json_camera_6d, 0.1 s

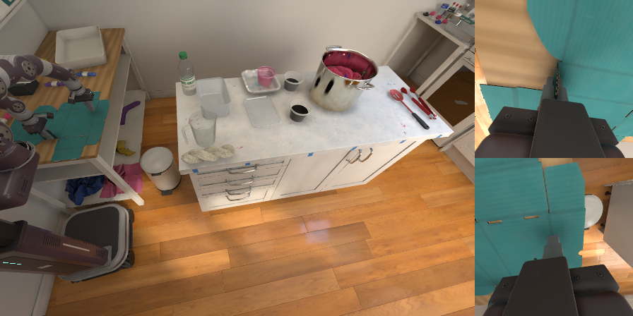R -861 -294 1173, -5 54 84, 97 -16 16, 0. L -1015 -117 1072, -4 54 84, -16 -84 52, 7. Base. Camera 907, 4 -54 -84
{"right": {"position": [-0.861, -0.294, 1.173], "rotation": [-0.221, -0.829, 0.514, 0.974, -0.163, 0.157], "gripper": 0.000}, "left": {"position": [-1.015, -0.117, 1.072], "rotation": [-0.986, 0.114, -0.120, -0.160, -0.836, 0.525], "gripper": 0.007}, "base": [0.000, 0.000, 0.000]}

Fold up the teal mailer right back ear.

{"right": {"position": [-0.861, -0.294, 1.173], "rotation": [-0.221, -0.829, 0.514, 0.974, -0.163, 0.157], "gripper": 0.000}, "left": {"position": [-1.029, -0.121, 1.074], "rotation": [-0.999, 0.003, -0.051, -0.030, -0.843, 0.537], "gripper": 0.000}, "base": [0.000, 0.000, 0.000]}
